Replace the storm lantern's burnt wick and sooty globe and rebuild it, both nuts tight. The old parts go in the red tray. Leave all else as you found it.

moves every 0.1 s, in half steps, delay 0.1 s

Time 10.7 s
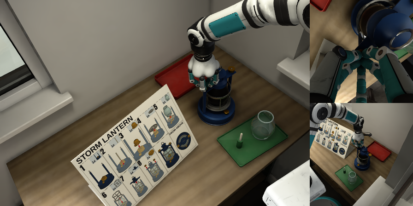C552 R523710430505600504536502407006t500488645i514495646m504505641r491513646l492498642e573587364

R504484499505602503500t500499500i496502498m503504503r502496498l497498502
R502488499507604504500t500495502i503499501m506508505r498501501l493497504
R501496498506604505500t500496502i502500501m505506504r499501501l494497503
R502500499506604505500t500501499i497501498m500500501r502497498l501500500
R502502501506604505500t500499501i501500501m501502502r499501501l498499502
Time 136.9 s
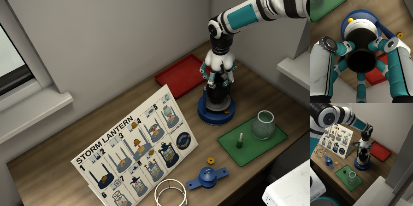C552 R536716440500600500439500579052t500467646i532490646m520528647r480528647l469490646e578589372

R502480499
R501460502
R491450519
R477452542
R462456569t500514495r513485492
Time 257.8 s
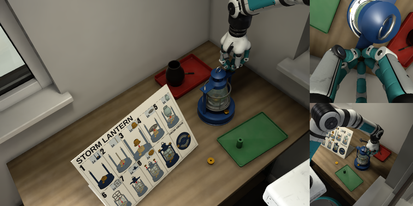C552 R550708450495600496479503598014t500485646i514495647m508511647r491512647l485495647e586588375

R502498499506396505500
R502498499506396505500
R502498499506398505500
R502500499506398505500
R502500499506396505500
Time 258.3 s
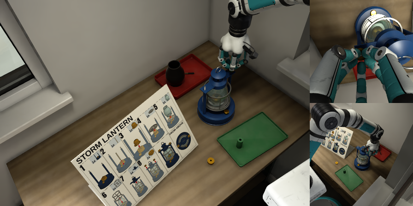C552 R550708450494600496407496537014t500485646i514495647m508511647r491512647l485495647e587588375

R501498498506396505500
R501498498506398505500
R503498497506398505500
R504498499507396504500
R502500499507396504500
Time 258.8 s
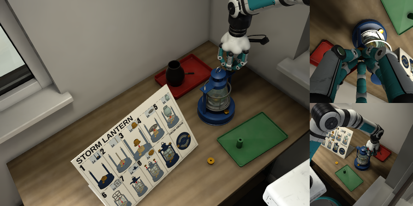C552 R550708450495600495417493444014t500485646i514495647m508511647r491513647l485495647e586588375

R502502499506398505500
R502504499506406505500
R502508499501474502500
R501514498498556499500
R501514498494596495500
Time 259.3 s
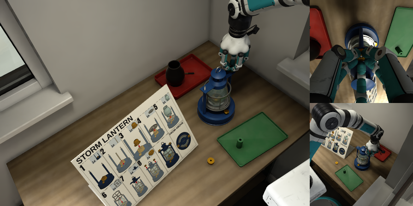C552 R550709450495600496461494408014t500485646i514494647m508512647r491513647l485495647e586589376

R499514496494604495500r500499500
R499514496493606496500i501502500m500500499
R501514496493606496500
R501514498493606496500
R501514496493606496500
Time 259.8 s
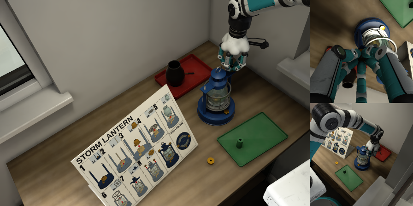C552 R550710450495600496402494479014t500485646i515494646m510512647r492512647l486496646e586589376

R501512496493606496500i500503500
R501512496493606496500
R500512494493606496500i500504500
R500512494493606496500i499504500m498500500r498501500l498500502
R500512494493604496500m499500500
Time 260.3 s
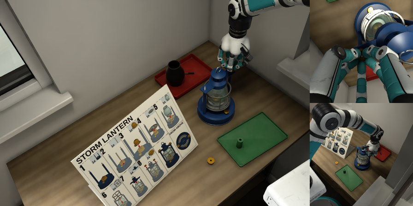C552 R550710450495600496428499570013t500485646i516496647m509512646r493512646l486496646e586589376

R500512494493604496500
R501514496493606496500l499498502
R501514496493606496500i498501499
R501514496493606498500i498500499r501500500l499497502
R501514496493606498500l499497502
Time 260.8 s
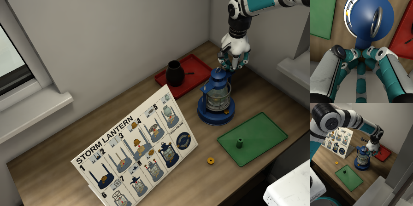C552 R550710450495600496517505598014t500485646i515497647m509512646r490512646l486497646e586589376

R499514496493606496500
R499514496493606496500l499497502
R499514496494606495500i499500499l500496502
R501514496494606495500
R501514496493606496500m501501501
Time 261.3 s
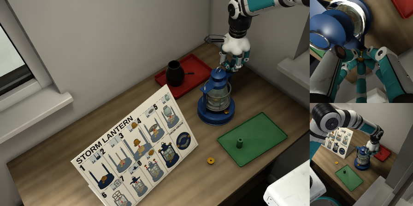C552 R550710450495600496591506540014t500485646i514496646m508512646r491513646l485497647e586589376

R499514496493606498500i499499500
R499514496494604495500m501501502l500496501
R499514496494604495500
R499514496494606495500l501495500
R499514496495590497500
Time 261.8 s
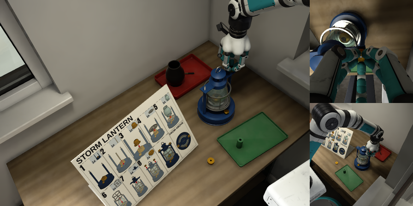C552 R550710450495600496585502447014t500485646i514496646m508511646r491512646l485496648e586589376

R499514496498550499500
Ri500499501m501502502
R499514496498504501500l500499500
Ri501500501
Rl500500499
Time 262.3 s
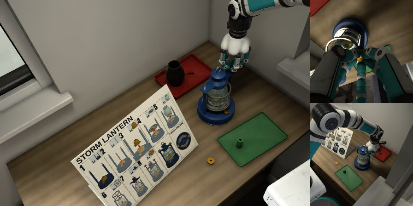C552 R550710450495600496564500423013t500485646i513495646m508511646r491513646l486493647e586589376

R499508496501484502500i502500501m502503502l500501499
R499496496503444503500
R499486496504412505500i502499501l500502500
R501486498504400505500l500502500
R503492497506398505500m500499499
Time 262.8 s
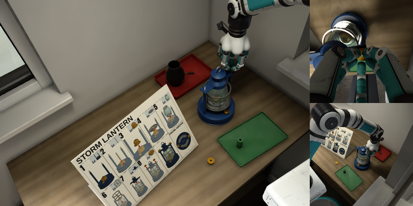C552 R550708450495600496592503461015t500485646i515495647m510514648r491513646l486494647e586588375

R503500497506396505500m499499499
R502502499506396505500i499501500
R502502499506396505500m499499499
R502500499506396507500
R502498499506398507500i500500499
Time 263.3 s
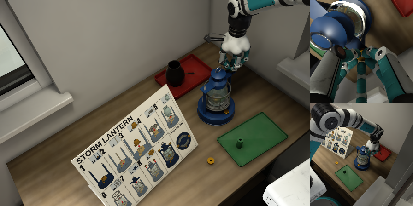C552 R550708450495600496584507554014t500485646i514496647m509513647r491513646l486495647e586588375

R502498499506398505500
R502500499506396505500
R502500499506396505500
R504498499506398505500
R501498498506398505500
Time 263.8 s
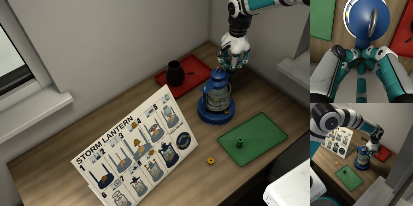C552 R550708450494600496511505599014t500485646i514496646m509512646r491513646l486495647e586588375

R501498498506396505500
R502498499506396505500
R502498499507398504500
R502500499507398504500
R501500498506396505500
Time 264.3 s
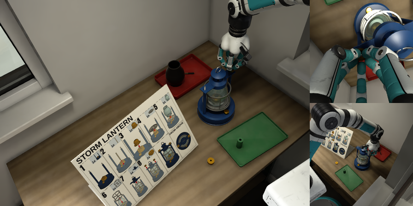C552 R550708450495600496418498558014t500485646i514495646m509512646r491513646l486495647e586588375

R504498499506396505500
R504498499506398505500
R502498499506398505500
R501498498506396505500
R501498498506396505500
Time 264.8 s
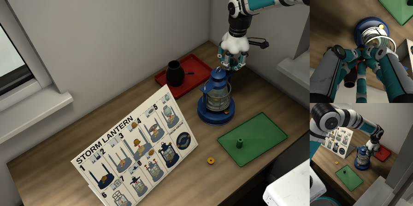C552 R550708450494600495407493465014t500485646i514495646m509512646r491513646l486495647e586588375

R502500499506398505500
R502502499506398505500
R502504499506400505500
R501508498503458503500
R503512497499542498500
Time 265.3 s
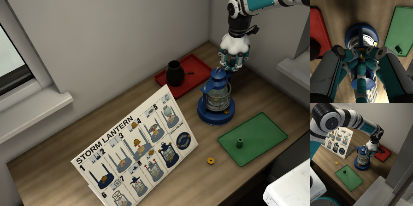C552 R550709450495600495471494405014t500485646i514496646m509512646r491513646l486495647e586589376

R503516497497590497500
R501514498494604495500i503500503
R501512498493606496500
R501512498493606496500t500501501i505500504
R503512495493606496500i507501504m499500500
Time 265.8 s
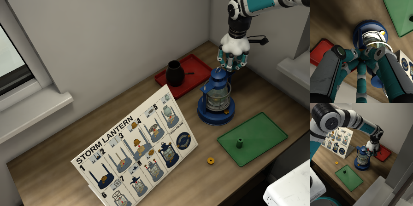C552 R550710450495600497410494457015t500485646i510495644m509512647r491513646l486497646e586589376

R503512495493606496500i508501505l500497501
R503514495493606496500l500496501
R501514496493606498500i509501505
R501514496493606498500i510500505
R501514496493606496500i511501505l500496502
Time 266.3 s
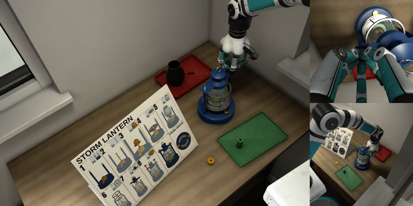C552 R550710450495600496414497551014t500485647i510495645m509513647r491513646l486497646e586589376

R501514496493606496500i512501505l500496502
R500514494493606496500l499496502
R500514494493606496500t500500499i512501505l499496502
R498514494494606495500t500500499i512500505m500499500
R498514494494606495500i512500505l498496501
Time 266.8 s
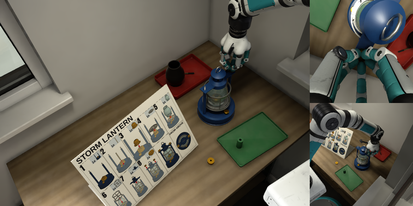C552 R550710450495600496494504600014t500485647i512496646m508513647r491513646l487495647e586589376

R499514496493606498500i513500505m501499500l498496501
R499514496493606498500i513499505
R499514496493606496500i514499505
R499514496492606494500l499499501
R501514496492606494500i515499506l500502500
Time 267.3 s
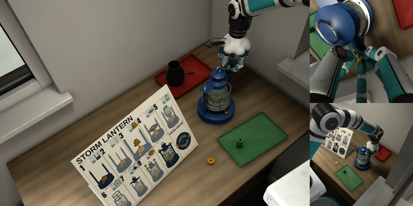C552 R550710450494600496579507561014t500485646i515496647m509511646r492513646l485492647e586589376

R500512494493606496500i499500500m500501501l501503499
R500512494493606496500i492500497r498498501l501504499
R500512494493606496500i490500496m500502502
R500512494493606496500i493500497m499503502
R500512494494606495500m499504502r497497500l502503498
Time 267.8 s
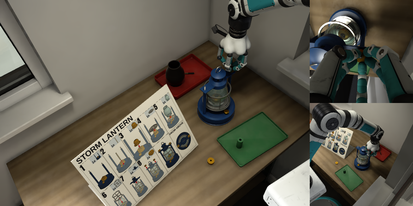C552 R550710450495600496595504468013t500485646i517495648m510510645r493514647l485494647e586589376

R498512494495596497500r497497500l502503499
R499512496496558499500m499505503r497497500
R499512496498522501500m498505503r497497500
Rt500499501m498506503l502501499
Ri498501500
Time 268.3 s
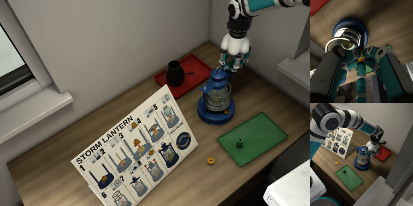C552 R550710450495600496564501424013t500485646i515495647m510510646r491512647l485496647e586589376

R499510496500492500500i499500500m498507503l503501499
R499498496501452502500
R499488496504414505500r500498500
R501488496506398507500m500505502r502500500l502500499
R503492497506396507500m501499500r502501500l500499500
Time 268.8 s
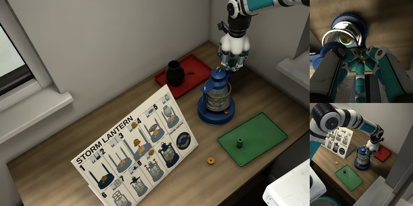C552 R550709450495600495586502450016t500485647i514495647m507516648r489511647l487496647e586589375

R502498499506398505500m501496498l499499500
R502502499506398505500t500501500
R502502499506398505500
R504500499506398505500
R502498499506398505500
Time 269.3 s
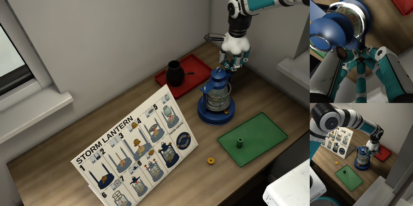C552 R550709450495600496586507551013t500485647i514495647m508513647r491512647l486495646e586588375

R501498498506398505500
R501500498506398505500
R502500499506398505500
R502498499506398505500
R502498499506398505500
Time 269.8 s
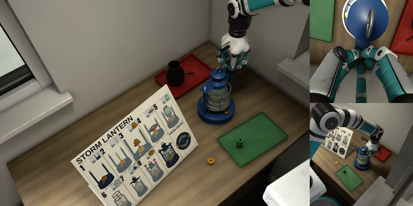C552 R550709450495600496506505600013t500485647i514495647m508512647r491512647l486495646e586588375

R504498499506398505500
R504498499506398505500
R502498499506398505500
R501498498506398505500
R501500498506398505500
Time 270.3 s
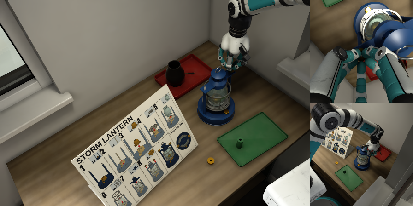C552 R550709450495600496421498562013t500485647i514495647m508512647r491512647l486495646e586588375

R502500499506398505500
R502498499506398505500
R502498499506398505500
R501498498507398504500
R501498498507398504500
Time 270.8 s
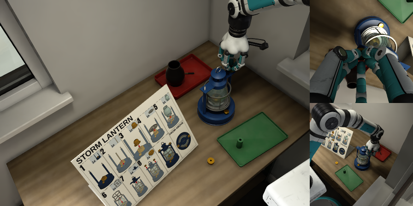C552 R550709450495600495405494471013t500485647i514495647m508512647r491512647l486495646e586588375

R502498499506398505500
R504500499506398505500
R504504499506398505500
R502508499503452503500
R502516499498534499500
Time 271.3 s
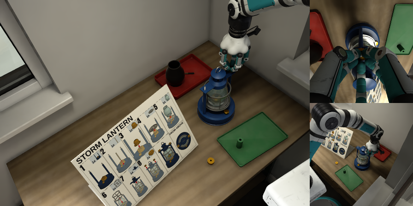C552 R550709450495600496461494408013t500485647i514495647m508512647r491512647l486495646e586588375

R501520498495586497500t500499500
R501520496494602495500
R501520496493606496500l498497502
R501518496493606496500t500499500
R501518496493604496500i500501500m500499499l497497503
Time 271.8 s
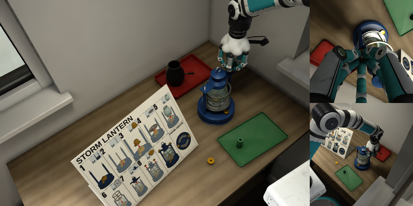C552 R550710450494600497409494460014t500485647i514495646m509513647r492512647l488497644e586589376

R501518496493604496500r499500499l496496503
R501518496491606496500l496496504
R503518495491606496500r499501500l495496505
R503518495493604496500i499503500l494495505
R502516493493604496500l492494506
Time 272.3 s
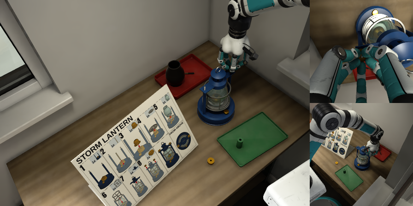C552 R550710451495600496415497552015t500485647i515493646m510512647r491513646l490498644e586589376

R500516494493604496500i499504500l491493506
R501516496493606496500i499505500m499500500r500499500l490492507
R503516495493606496500l489491507
R503516495493604496500i500504500l488490507
R504516493493604496500l486489508
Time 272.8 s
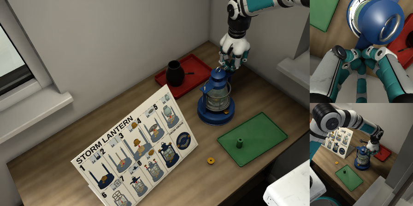C552 R550710451495600496494504600014t500485646i513495647m509512646r491513647l491499644e586589376

R504516493493606496500l485488508
R504516493493606496500r499498500l483488508
R504516493493604496500l481488509
R504516491493604496500r499498500l480488509
R504516491493606496500i500500499l479488509
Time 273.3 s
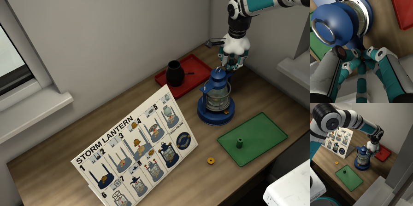C552 R550710451495600496579507561014t500485646i514498647m509512646r492513647l492497644e586589376

R502516491493606496500r498497499l478487509
R499516490493606496500i500498500r497497500l477488509
R500516492493604496500l477488509
R498516492493604496500t500500501i500498501r498498500l477488509
R498518492494606495500l477489509
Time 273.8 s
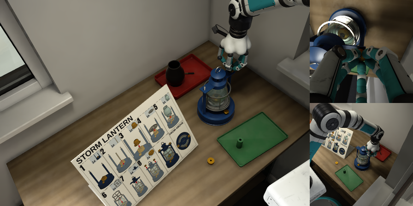C552 R550710451494600496595504470014t500485646i514496647m508512646r492512646l488495645e586589376

R496518495494598495500
R499518496497562497500
R499518496498524499500i500501499l479488508
Rl497500500
Rt500497501l502502499
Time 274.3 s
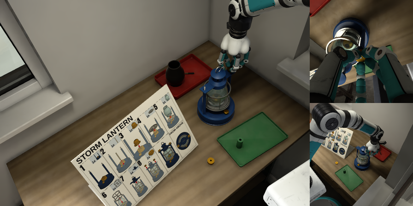C552 R550710450494600496564501424013t500487646i514494647m509512646r490512647l473485653e586589376

R501516496t500495502i501502500m501501501r500499500l504504498
R501506496t500493502i502501500m502502501r499501500l504505497
R499496496t500493502l505505496
R499486496t500493502i502502500l506506497
R501474496t500498500i503501500m502503500r500502500l504504498
R503458497t500498499i505498500m503504500r498505500l499502499
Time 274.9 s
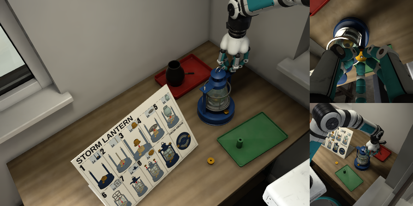C552 R549709450494600495564500423019t500480648i516495646m510514647r489513646l480492648e586589375

R501444498500500500500t500495499i507497500m504506500r496507500l495499499
R499424490502492499500i506497500
R495412474502480499500
R482430439502460501500
R468462405502442501500
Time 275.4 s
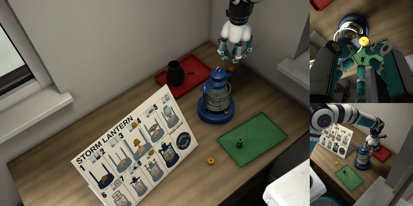C552 R549692447495600496569501428032t500475647i523493646m514519647r486519646l477493647e589582367

R462502390504428501500
R464534390504418501500
R469556401502414501500
R472564412502414501500
R475570422504414501500
